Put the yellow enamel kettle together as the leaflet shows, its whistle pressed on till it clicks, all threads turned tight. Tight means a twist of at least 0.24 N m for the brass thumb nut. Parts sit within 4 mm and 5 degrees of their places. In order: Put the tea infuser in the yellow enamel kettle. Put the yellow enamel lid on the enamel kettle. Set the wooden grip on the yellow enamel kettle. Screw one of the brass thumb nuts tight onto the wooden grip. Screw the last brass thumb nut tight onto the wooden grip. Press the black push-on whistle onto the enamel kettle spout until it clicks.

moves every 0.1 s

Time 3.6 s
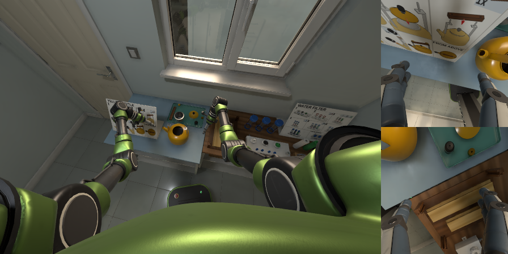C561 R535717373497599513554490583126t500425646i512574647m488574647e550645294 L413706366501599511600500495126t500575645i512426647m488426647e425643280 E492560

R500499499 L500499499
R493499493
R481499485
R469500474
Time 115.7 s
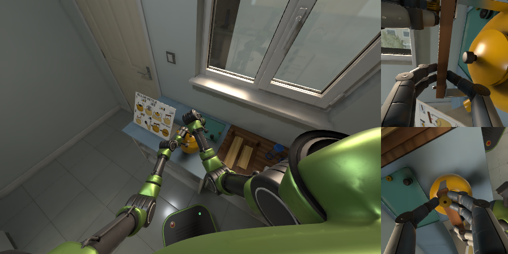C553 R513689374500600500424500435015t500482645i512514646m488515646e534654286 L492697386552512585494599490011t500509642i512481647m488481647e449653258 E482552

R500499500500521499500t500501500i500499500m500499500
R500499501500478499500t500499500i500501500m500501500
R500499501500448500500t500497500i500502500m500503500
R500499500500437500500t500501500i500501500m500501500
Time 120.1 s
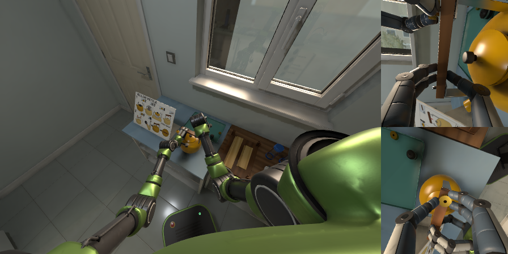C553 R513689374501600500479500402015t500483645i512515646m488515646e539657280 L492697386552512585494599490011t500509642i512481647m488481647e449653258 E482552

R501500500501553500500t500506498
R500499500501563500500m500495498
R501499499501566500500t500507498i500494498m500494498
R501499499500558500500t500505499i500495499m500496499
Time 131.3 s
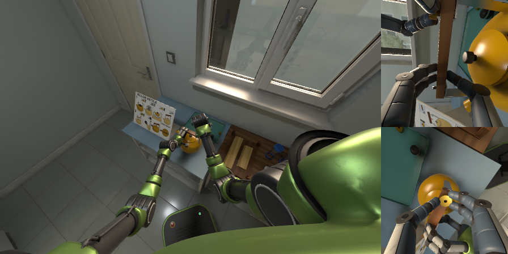C553 R513689374501600501497501400015t500484644i512516646m488515646e539657279 L492697386552512585494599490011t500509642i512481647m488481647e449653258 E482552

Rt500503499
Ri500496499m500495498
R500500500500512500500t500504499
R500501500500533500500
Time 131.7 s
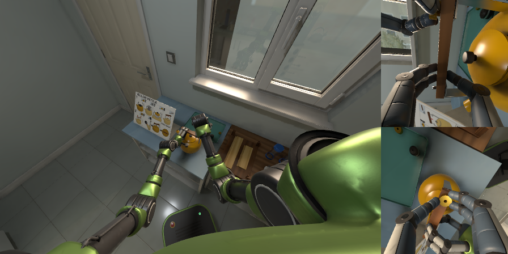C553 R513689374501600500489501401016t500483645i512516646m488515646e539657279 L492697386552512585494599490011t500509642i512481647m488481647e449653258 E482552

R501501500500552500500
R501501500500562500500
R501500499500566500500m500495499
R501500499500566500500t500506498i500496499
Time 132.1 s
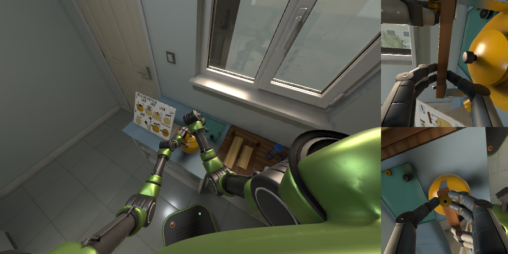C553 R514689374500600500424500435015t500483645i512515646m488515646e535654285 L492697386552512585494599490011t500509642i512481647m488481647e449653258 E482552

R501500500500542499500t500503499i500498499m500497499
R500500500500498499500t500501500i500501500m500500499
R500500500499460499500t500498500i500501500m500501500
R500500500500440500500t500497500i500502500m500503500
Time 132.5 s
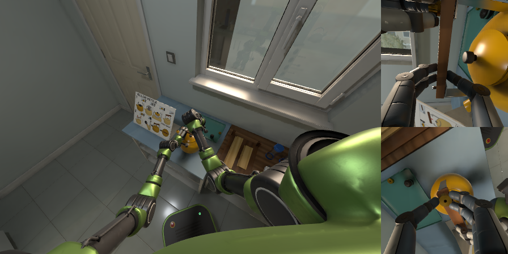C553 R513689374501600499427500431018t500481645i512517646m488516646e534654287 L492697386552512585494599490011t500509642i512481647m488481647e449653258 E482552

R500500500500435500500t500503499i500498499m500499500
R500500500501434500500t500507498i500495499m500496499
R499500501501458500500t500510497i500493498m500492498
R500500500501502500500
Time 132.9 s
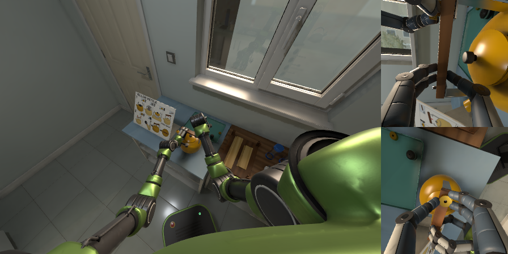C553 R513689374501600500483500402015t500483645i512516646m488515646e539657280 L492697386552512585494599490011t500509642i512481647m488481647e449653258 E482552

R500500500501540500500
R500500499501559500500t500504499i500497499m500496499
R501500499501564500500t500505499i500496499
R501500499500566500500t500506498m500495498
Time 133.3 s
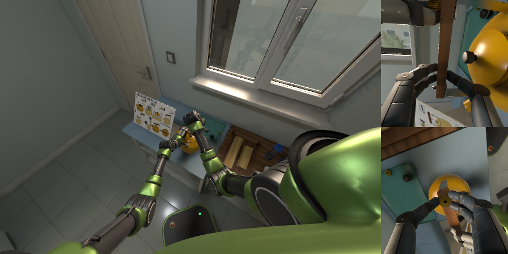C553 R513689374500600500431500428015t500483645i512516646m488515646e535655285 L492697386552512585494599490011t500509642i512481647m488481647e449653258 E482552

R501499500500542499500t500503499i500498499m500497499
R500500500500498499500t500500499i500501500m500499500
R499500500500460499500t500498500i500501500m500501500
R499500500500441500500t500497500i500502500m500503500
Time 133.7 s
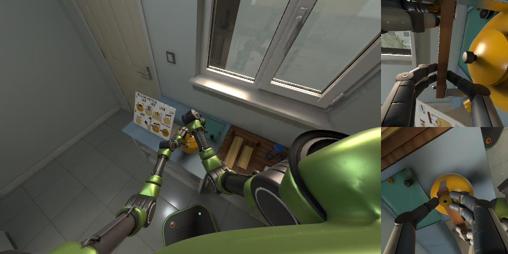C553 R513689374501600500427500431018t500481645i512517646m488516646e534654287 L492697386552512585494599490011t500509642i512481647m488481647e449653258 E482552

R500500500500435500500t500502500i500499500m500499500
R500500500500434500500t500507498i500496499m500496499
R500499501501458500500t500509497i500494498m500493498
R500499500501502500500i500494498m500494498
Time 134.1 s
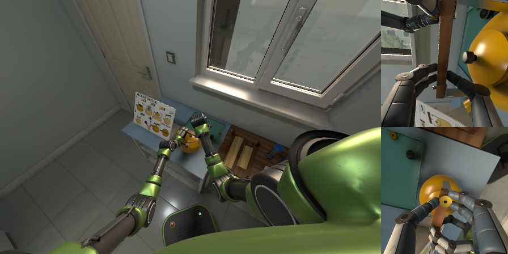C553 R513689374501600500483500401015t500483644i512516646m488515646e539657280 L492697386552512585494599490011t500509642i512481647m488481647e449653258 E482552

R500499500501540500500t500507498
R500499500501559500500t500504499i500498500m500496499
R501499499501565500500i500498500
R501499499500566500500t500505498i500497499m500495498
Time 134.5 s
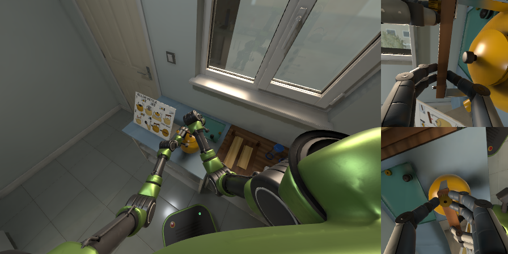C553 R514689374500600500424500435016t500483645i512516646m488516646e535655285 L492697386552512585494599490011t500509642i512481647m488481647e449653258 E482552

R501499500500542499500t500503499i500498499m500497499
R500499500500498499500t500501500i500500499m500499500
R499499500500460499500t500498500i500501500m500501500
R499499500500441500500t500497500i500503500m500503500
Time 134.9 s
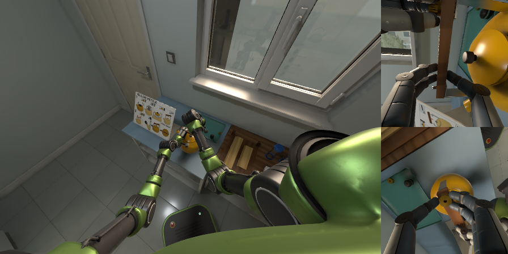C553 R514689374501600500421500438017t500482645i512517646m488516646e534654287 L492697386552512585494599490011t500509642i512481647m488481647e449653257 E482552

R500500500500435500500t500502500i500499500m500499500
R500500500500434500500t500507498i500496499m500496499
R500500501501458500500t500509498i500494499m500493498
R500500500502502500500t500508497m500494498
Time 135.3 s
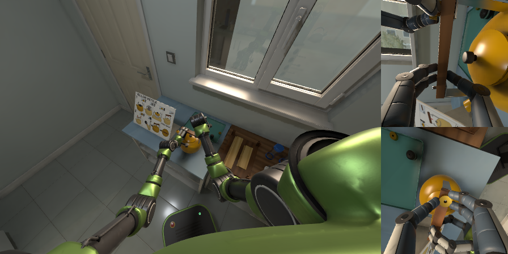C553 R513689374501600500483500401015t500483645i512516646m488516646e539657280 L492697386552512585494599490011t500509642i512481647m488481647e449653258 E482552

R500500500501540500500i500495499m500494498
R500500499500559500500t500504499i500497499m500496499
R501500500500565500500m500495499
R501499499500566500500t500505498
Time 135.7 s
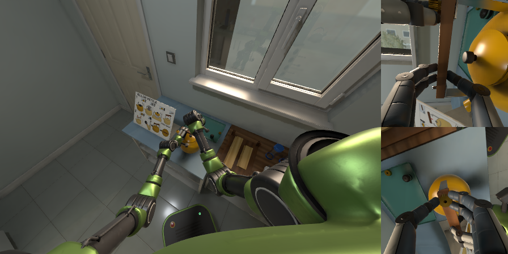C553 R514689374500600499424500435015t500483645i512515646m488515646e535654285 L492697386552512585494599490011t500509642i512481647m488481647e449653258 E482552

R501499500501542499500t500503499i500499500m500497499
R500499500500498499500t500501500i500499500m500500499
R499500500500460499500t500498500i500501500m500501500
R499500500500441500500t500497500i500503500m500503500
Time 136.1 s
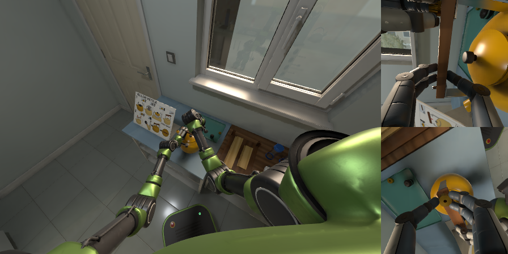C553 R514689374501600500421500438017t500482645i512516646m488516646e534654287 L492697386552512585494599490011t500509642i512481647m488481647e449653258 E482552

R500500500500436500500t500502500i500499500m500499500
R500500500500434500500t500507498i500495499m500496499
R500499501501459500500t500509497i500493498m500493498
R500500500502502500500t500508497m500494498
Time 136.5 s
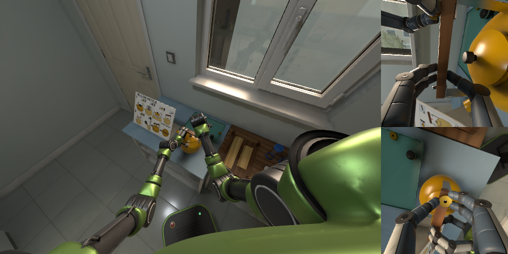C553 R513689374501600499483500401015t500483645i512516646m488515646e539657280 L492697386552512585494599490011t500509642i512481647m488481647e449653258 E482552

R500500500501540500500t500506499i500496499
R500499500500559500500t500504499i500497499m500496499
R501499500500565500500t500505499
R501499499501566500500t500506498i500496499m500495499
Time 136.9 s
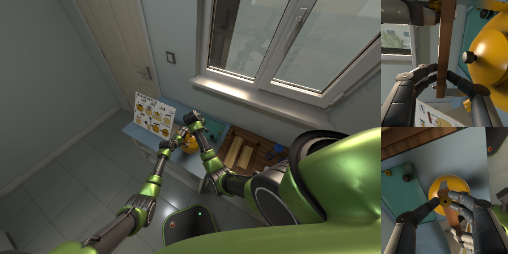C553 R514689374500600499431500428015t500483645i512515646m488516646e535654285 L492697386552512585494599490011t500509642i512481647m488481647e449653258 E482552

R501499500501542499500t500503499i500498499m500497499
R500499500500499499500t500499500i500499500m500499500
R499500500499461499500t500498500i500501500m500501500
R499500500500441500500t500497500i500503500m500503500
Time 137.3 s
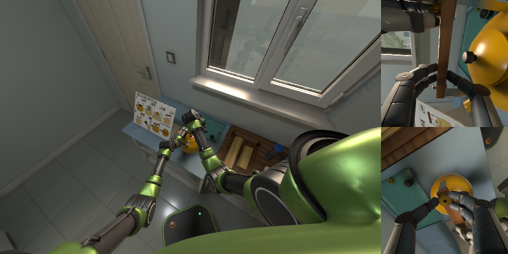C553 R513689374501600499427500431018t500481645i512517646m488516646e534654287 L492697386552512585494599490011t500509642i512481647m488481647e449653258 E482552

R500500500500435500500t500503500i500499500m500499500
R500500500501434500500t500508498i500495499m500495499
R500499501501459500500t500510497i500493498m500493498
R500500500501502501500i500493498m500494498
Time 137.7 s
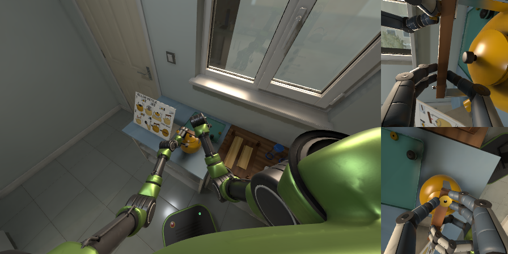C553 R513689374501600500483500401015t500483645i512516646m488515646e539657280 L492697386552512585494599490011t500509642i512481647m488481647e449653258 E482552

R500500500501540501500m500494498
R501500499500559500500t500504499i500497499m500496499
R501499499500565500500
R501499499500566499500i500497499
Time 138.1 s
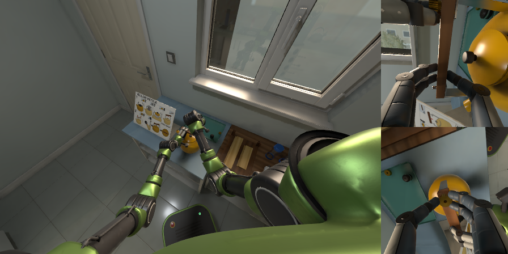C553 R514689374500600500424500435015t500483645i512515646m488515646e535654285 L492697386552512585494599490011t500509642i512481647m488481647e449653258 E482552

R500499500500542499500t500503499i500498499m500498499
R500499500500498499500t500501500i500499500m500499500
R500500500500460500500t500499500i500501500m500501500
R500500500500441500500t500497500i500503500m500503500
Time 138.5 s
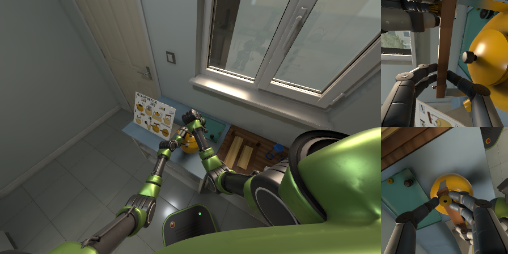C553 R513689374500600499427500431018t500482645i512517646m488516646e534654287 L492697386552512585494599490011t500509642i512481647m488481647e449653258 E482552

R500500500500435500500t500501500i500499500m500501500
R499500500501434500500t500501500i500499500m500499500
R499499501502446500500t500505498i500497499m500496499
R500499501502468500500t500508497i500495498m500494498
